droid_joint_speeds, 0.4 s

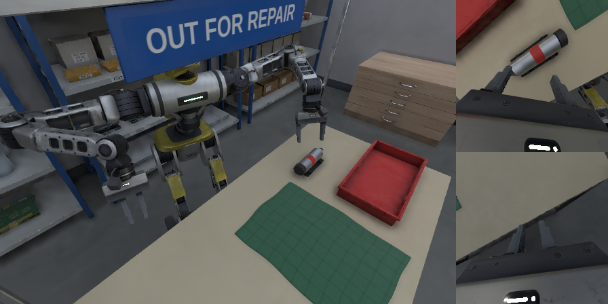R joints 125 83 -124 137 -110 72 -123, 386 -301 114, 47 -1 -88, 0 -100 1, 28. L joints 36 103 -36 125 92 -70 -2, 354 399 118, 28 -1 -96, -50 -86 -13, 80. Torso joints 334. Base. Camera 841 -259 668, -67 37 -64, 49 87 0

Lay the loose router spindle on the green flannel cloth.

[-0.30, -1.01, 0.10, -0.33, -0.06, -0.20, 0.73, 0.74, 0.06, -0.88, 0.36, -0.40, -0.27, -1.06, -0.95, 0.27, 0.001, 0.000, 0.000, 0.000]
